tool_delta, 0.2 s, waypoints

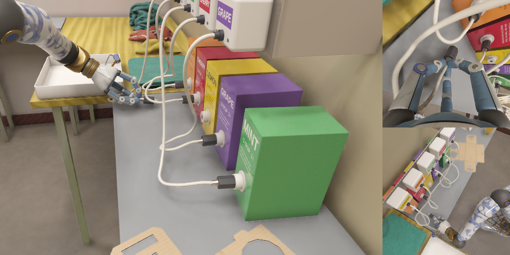R -159 441 873, 81 59 2, 33 -41 -85, 4, tips 0 -9 148, 9 5 143, -8 7 148. Camera 474, 2 53 85, 100 -4 0

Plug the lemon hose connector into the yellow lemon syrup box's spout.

R481521484500504500496t500509496i499499500m511491494
